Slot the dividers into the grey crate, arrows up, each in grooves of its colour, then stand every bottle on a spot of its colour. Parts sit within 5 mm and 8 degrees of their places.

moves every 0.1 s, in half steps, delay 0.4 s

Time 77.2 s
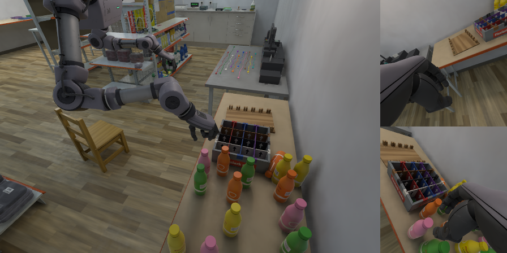C538 R510613382500600500599500517039t515519625i523574625m505574625r489540566l473538560e406566382 L463614554505599489400505503020t515471624i522436625m505435625r489459566l473462560e356562557

R500534500e500540496 L500534500e498540502
R500524500e500532492 L500524500e498534504
hold
hold
hold
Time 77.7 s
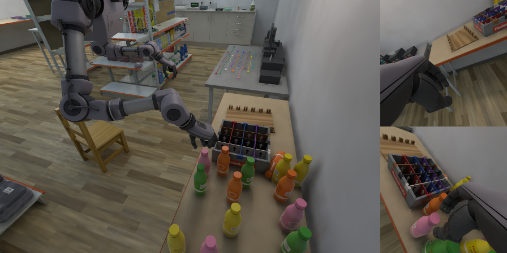C538 R510624382500600500599500517039t515519625i523574625m505574625r489540566l473538560e406577381 L463626554505599489400505503020t515471624i522436625m505435625r489459566l473462560e356573557

hold
hold
R508506506500498500500
R517510509500494500500
R515514509
R504518502t500503500i500498500m500499500 L500500500
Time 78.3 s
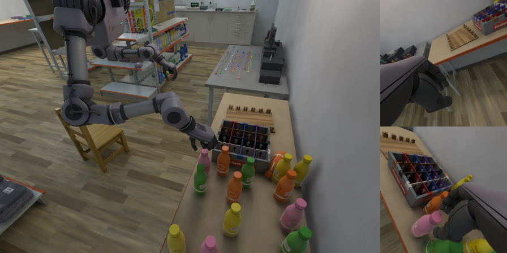C538 R510626382500600500599500517039t515519625i523574625m505574625r489540566l473538560e406581380 L463628554505599489400505503020t515471624i522436625m505435625r489459566l473462560e356577558

R498530500t500506500i500495500m500495500
R498536500
R502524502t500505500i500495500m500495500
Rt500505500i500495500m500495500
R500500498t500505500i500495500m500495500
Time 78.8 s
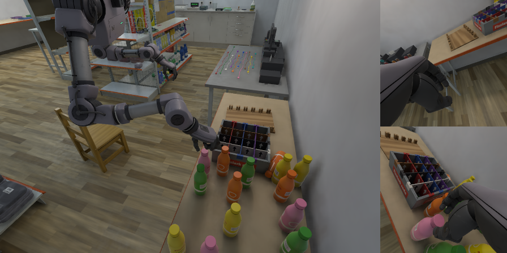C538 R513629383500600500598500520038t515520625i523573625m505574625r489540566l473538560e408583384 L463628554505599489400505503020t515471624i522436625m505435625r489459566l473462560e356577558

Rt500500499i500495500m500501500
Rt501508498i500497499m500497499l500500499
Rt502520493i499492497m500491496r500501498l500500497
Rt502525492i499490496m500489496r500500497
Rt502523493i499489497r500500497l500500497
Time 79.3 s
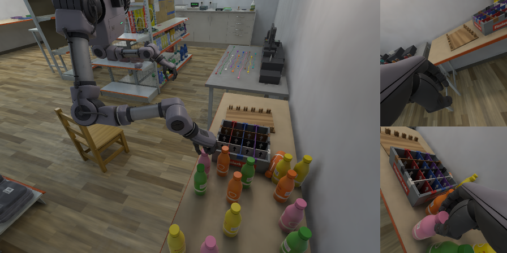C538 R513634383500600500598500520025t515527625i522566626m505567626r489540566l473538560e409584386 L463628554505599489400505503020t515471624i522436625m505435625r489459566l473462560e356577558

R500498500m500489496r500500497l500500498
R500486500t502521493r500500497l500500498
R500468502r500500497l500500498
R502434502t502523492i499488496m500488495r500500497l500500498
R505406510r500501497l500501498
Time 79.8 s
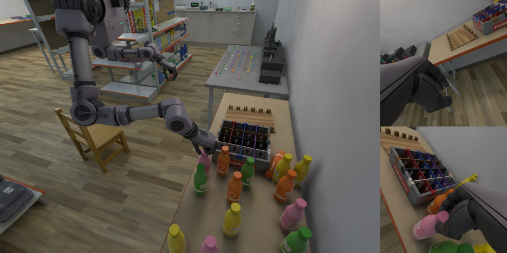C538 R513634383500600500598500520022t515529624i522565625m505567625r489540563l473538557e409584386 L463628554505599489400505503020t515471624i522436625m505435625r489459566l473462560e356577558

R514402535500498500500t503526491i499487496m500486495l500501498
R524412567500496500500t503529489i499486495m500485494r500501498l500501498
R538438598500494500500t504530488i499485495r500501498
R547458615500492500500r500501499l500501499
R557476623500492500500m500484493r500502499
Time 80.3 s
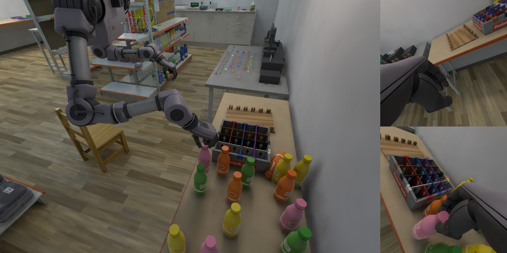C538 R513622384500600500598500520021t515529624i522565625m505567625r489540558l473538554e408581381 L463628554505599489400505503020t515471624i522436625m505435625r489459566l473462560e356577558

R563486618500492500500
R573494610500492502500
R584496605500492500500
R596498599500492500500
R599500588500492500500
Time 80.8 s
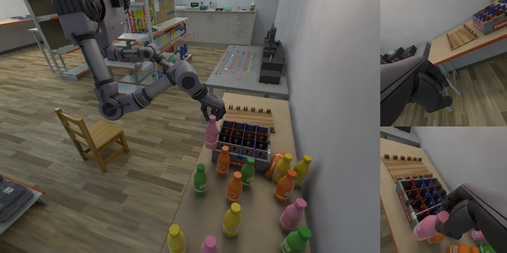C538 R523607409501600500597499525021t515530624i522565625m505567625r488542556l472539551e426591409 L463628554505599489400505503020t515471624i522436625m505435625r489459566l473462560e356577558

R605502578500492498500
R606506570500492498500
R587512553500494498500
R560514535
R531512514500500498500
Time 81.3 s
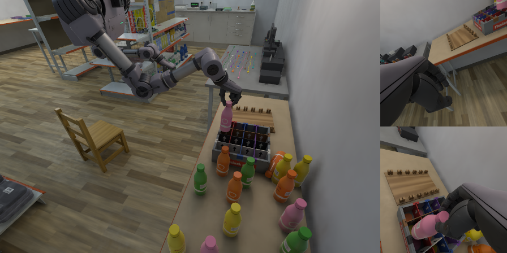C538 R546606436499600500595501532021t515530624i522565625m505567625r488543556l472539551e449584439 L463628554505599489400505503020t515471624i522436625m505435625r489459566l473462560e356577558

hold
hold
hold
hold
hold
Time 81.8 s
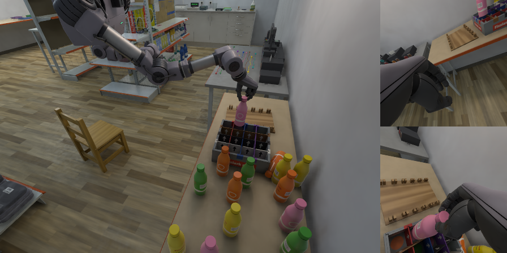C538 R565609449499600500593501537021t515530624i522565625m505567625r488543556l472539551e464572445 L463628554505599489400505503020t515471624i522436625m505435625r489459566l473462560e356577558

hold
R502498498
hold
hold
hold
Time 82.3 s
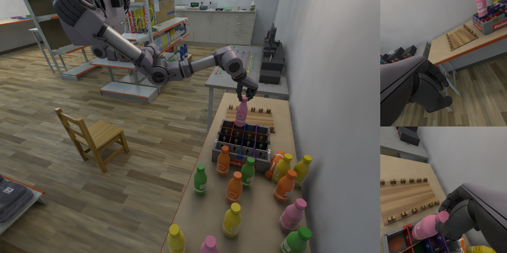C538 R565609449500600500593500536021t515530624i522565625m505567625r488543556l472539551e464572444 L463628554505599489400505503020t515471624i522436625m505435625r489459566l473462560e356577558

R502506502498500500500
R502518502498500502500
R500544502
R500570500
R498582500
